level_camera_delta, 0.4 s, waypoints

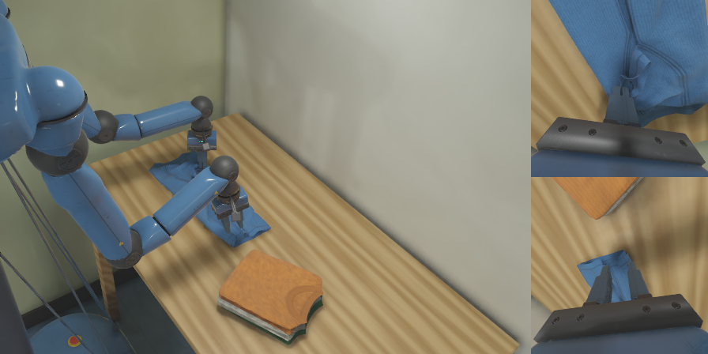R -25 1125 1139, 12 99 10, -88 15 -44, 30. L -143 1178 1484, 0 100 0, -100 0 -5, 2. Base. Camera 2016, 4 64 77, 100 -6 0

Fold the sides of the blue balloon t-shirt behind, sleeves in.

R514521527492487508500 L500500500500500500498 B500500500
